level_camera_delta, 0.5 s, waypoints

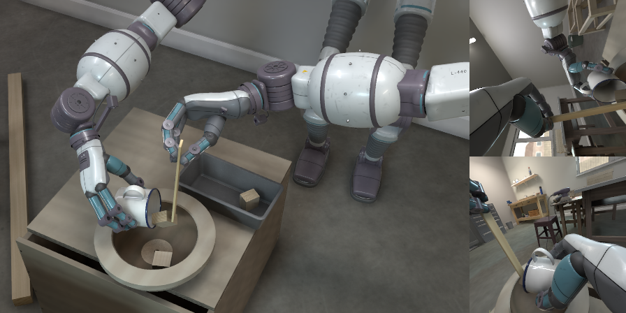R -169 982 801, 69 69 -20, -20 -8 -98, 74, tips 21 10 153, 30 106 155, 6 104 154. L -65 797 782, -37 31 -87, 92 27 -29, 0, tips 20 -47 153, 29 -67 154, 6 -69 155. Camera 1483, 4 71 70, 100 -5 0

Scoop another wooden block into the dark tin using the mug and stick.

R501502506492510465485t502529497i500481499m501491498 L472476506496510486500t505479492i500508497m501514492
